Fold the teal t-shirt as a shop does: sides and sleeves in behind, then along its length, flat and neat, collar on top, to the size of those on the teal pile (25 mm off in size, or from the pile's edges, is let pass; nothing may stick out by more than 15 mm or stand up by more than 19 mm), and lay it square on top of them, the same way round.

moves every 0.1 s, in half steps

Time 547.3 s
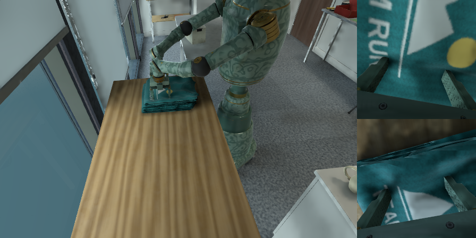C543 R460690540500600500599500511089e506618593 L465690501500600500599500512090e523617460

hold
hold
L500504500
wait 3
R500504500 L501506498
R500506500 L501508498
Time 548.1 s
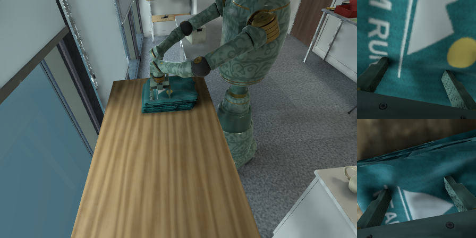C543 R460690540500600500599500511089e506618593 L465690501500600500599500512090e523617460

hold
R500504500500500500503
R500504500500500500503
hold
R500504500500500500497
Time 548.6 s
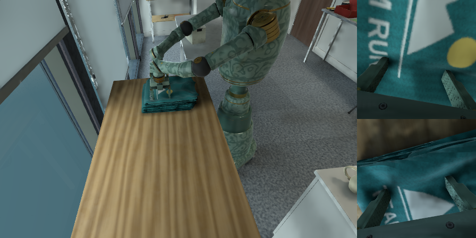C543 R460690540500600500599500511091e506618593 L465690501500600500599500512090e523617460

hold
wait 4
R500502500500500500503
R500504500
R500506500
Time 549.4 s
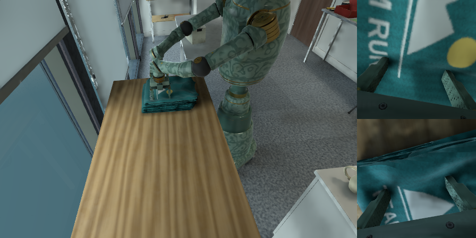C543 R460690540500600500599500511091e506618593 L465690501500600500599500512090e523617460

R502508501500500500497
R502508501500500500490
R500506500500500500490
R500506500500500500509
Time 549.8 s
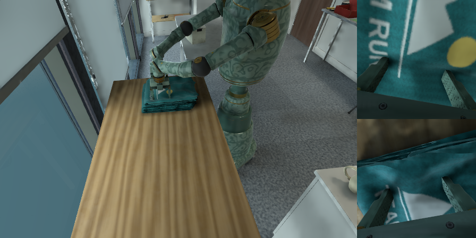C543 R460691540500600500599500511082e506618593 L465690501499600500599500512090e523617460

hold
hold
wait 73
R498506499 L498508499
R496506500
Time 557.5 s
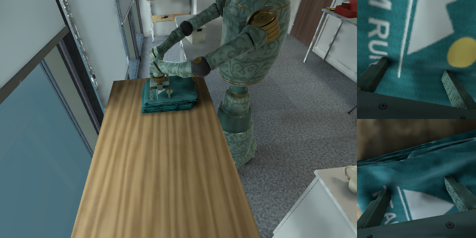C543 R460691540500600500599500511090e506618593 L465690501500600500599500512090e523617460

R496506500 L496506500
R494506499 L494506499
R491506500 L492506498
R491506500 L490506497
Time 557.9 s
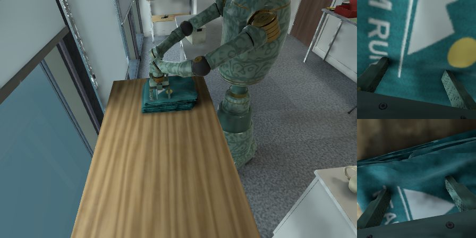C543 R459691540500600500599500512091e506618591 L465690501500600500599500512089e523617461

hold
hold
hold
hold
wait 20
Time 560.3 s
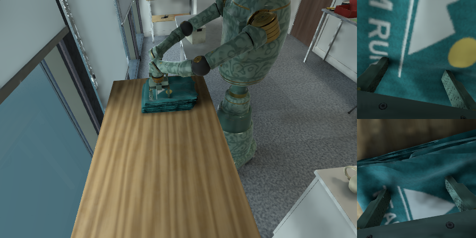C543 R459691540500600500599500512091e506618591 L464690501500600500599500512089e522617461

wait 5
R500502500 L501502498
R502496501 L503498499
R502490501 L503492499
R502480501 L503482499
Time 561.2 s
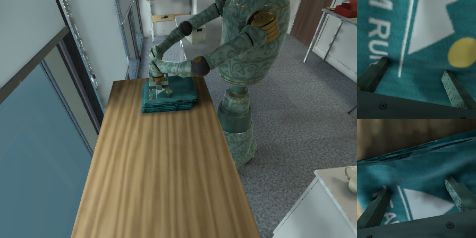C543 R459690540500600500599500511091e506618592 L464689501500600500599500512090e522617460

R502470501 L502472501
R502466501 L502468501
R502468501 L502470501
R502472501 L502474501500500500503
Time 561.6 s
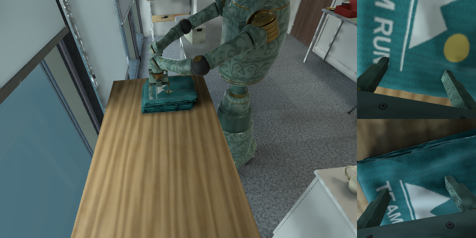C543 R459684540500600500599500511091e504615595 L465684501500600500599500512090e522614457

R503476502 L503476499
R507476504501500498504 L506476497
R510466508 L513466493
R513452510500500500506 L516452493501500498506
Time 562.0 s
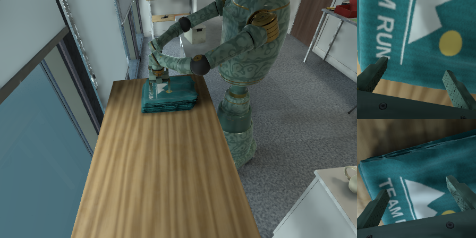C543 R460677541500600501599500511095e503613598 L466677500500600500599500512093e522612454

R516440513 L519440490
R518434517500500500504 L521436491498500499504
R520432518 L522432489
R518432517501500498503 L522432489500500500503
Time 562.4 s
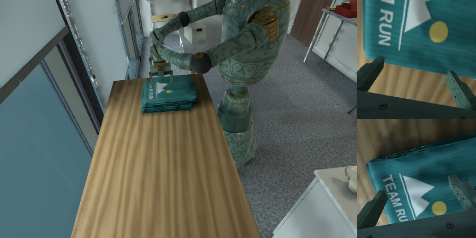C543 R464664544499600500599501511102e502606605 L470664498500600500599500512103e522605447

R517432514 L522432489
R519434515501500498503 L522434489501500498503
R517438514 L519438490
R516446513 L518444492
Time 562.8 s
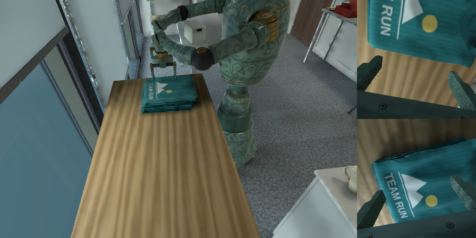C543 R467650547500600501599500511108e500598611 L474650496500600500599500512109e522597441

R510460510 L515458494
R508472507 L509472496
L504486497
R502496501
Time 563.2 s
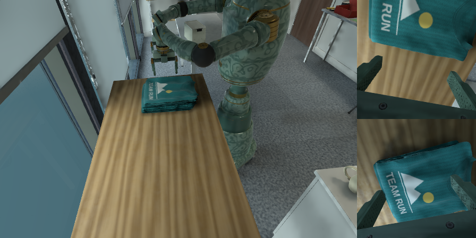C543 R469644549500600501599500511108e500594613 L476644495500600500599500512109e523593438

hold
hold
R500504500 L500504500
R500516500e496502503 L500516500e497502498
